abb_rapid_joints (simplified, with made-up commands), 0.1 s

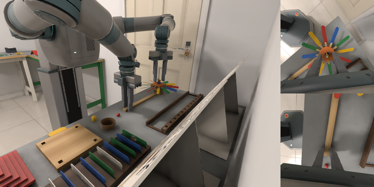R joints 99 20 -118 124 -98 65 23, 447 -57 14, 0 0 -100, 99 -16 0, 22. L joints 100 47 -106 125 -90 78 -142, 491 214 90, 0 0 -100, 63 77 0, 42. Torso joints 659. Base. Camera 809 -586 356, -45 81 -39, 87 49 2
T_ROB_R: MoveAbsJ [98.8,20.1,-118.2,123.8,-97.8,64.6,22.5], v10, fine, tool0;
T_ROB_R: g_MoveTo 21.9;
T_ROB_L: MoveAbsJ [99.6,46.5,-106.4,125.0,-90.0,78.4,-141.8], v10, fine, tool0;
T_ROB_L: g_MoveTo 42.4;
Set_torso [659.4];
Set_base [0.0,0.0,0.0];

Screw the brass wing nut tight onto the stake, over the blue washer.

T_ROB_R: MoveAbsJ [98.5,20.0,-118.4,123.6,-98.3,64.5,22.6], v20, fine, tool0;
T_ROB_R: g_MoveTo 20.7;
T_ROB_L: MoveAbsJ [99.0,46.3,-106.2,125.1,-90.6,78.7,-105.0], v30, fine, tool0;
Set_torso [662.6];
Set_base [0.0,-0.1,0.0];
